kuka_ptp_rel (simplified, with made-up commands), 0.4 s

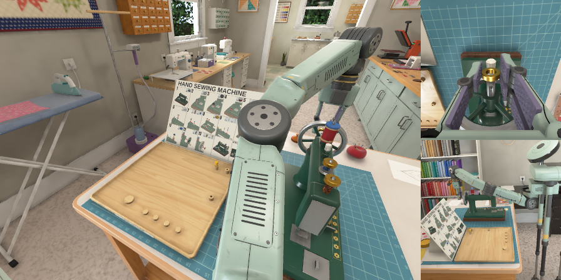R joints -23 114 83 49 75 113 -31, 836 -43 201, -5 0 -100, 1 -100 0, 27. Torso joints 615. Base. Head 29 34. Camera 233 42 493, 72 39 -57, 48 -88 0

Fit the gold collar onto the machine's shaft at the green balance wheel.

PTP_REL {A1 -1.30, A2 0.00, A3 -0.57, A4 2.39, A5 -0.61, A6 -0.19, A7 -1.31}
GRIP(21.5)
